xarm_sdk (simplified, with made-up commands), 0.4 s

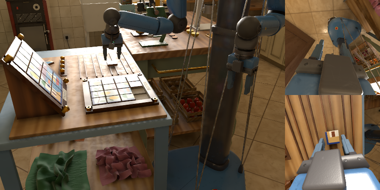R 285 -403 944, -19 -32 -93, -86 51 0, 56. L 190 223 949, 0 0 -100, 0 -100 0, 56. Base. Camera 1085 626 1399, -62 -63 -46, -71 70 -1
right.set_servo_cartesian([284.7, -402.8, 944.3, 179.9, -21.9, -120.3])
right.set_gripper_position(508)
left.set_servo_cartesian([190.3, 222.9, 949.0, -179.8, 0.3, 0.0])
left.set_gripper_position(508)
base.move(0.0, 0.0, 0.0)

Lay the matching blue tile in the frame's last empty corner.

right.set_servo_cartesian([282.6, -406.5, 943.6, 179.8, -22.3, -121.7])
left.set_servo_cartesian([190.4, 223.1, 948.9, -179.8, 0.3, 0.0])
base.move(0.0, 0.1, 0.0)
